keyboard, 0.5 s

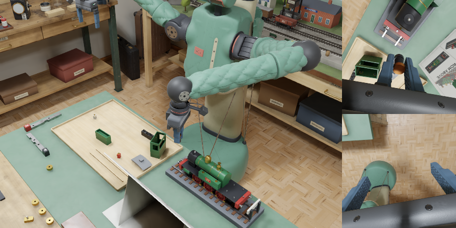R -407 717 1725, 0 100 0, -79 0 61, 110. L 33 858 1007, -1 100 0, -38 0 -92, 19. Base. Camera 1047, 0 60 80, 100 -1 0

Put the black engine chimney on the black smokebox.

L> d56 f8 s25 q6 x19
